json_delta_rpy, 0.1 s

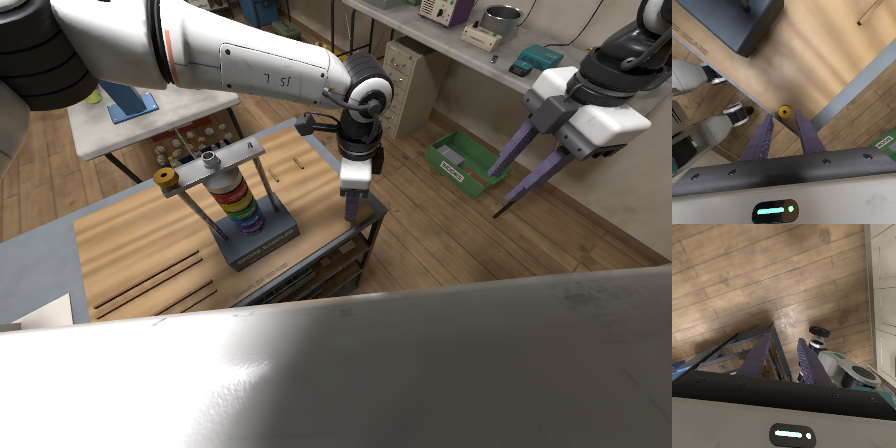R 378 -350 161, 0 0 -100, -100 -8 0, 50. L 418 -69 67, 0 0 -100, 98 -18 0, 40. Base. Head -6 60. Camera 136 -7 485, 49 -5 -87, -10 -99 0

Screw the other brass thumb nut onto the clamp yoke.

{"left": {"position": {"x": 1.1, "y": -0.1, "z": -6.1}}}
